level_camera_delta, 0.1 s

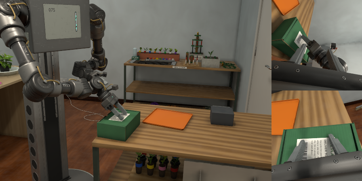R -59 498 1275, 69 71 -13, -19 0 -98, 66. L -154 392 1409, 68 22 -70, -15 -89 -43, 60. Base. Camera 1350, 0 28 96, 100 -2 0

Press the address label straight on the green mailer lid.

R495480497500500501499 L501500500500500500500
